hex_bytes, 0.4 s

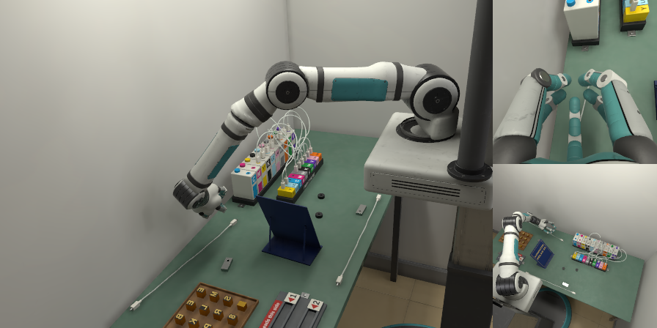R -194 829 1295, 15 62 77, 23 74 -64, 28, tips 0 -22 147, 21 -7 147, 13 18 147, -13 18 147, -21 -7 147. Base. Camera 1775, -5 48 88, 99 10 0

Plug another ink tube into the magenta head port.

7DA85783A6CD917B05D2F800800800800800800800800800800800800800800800800800800
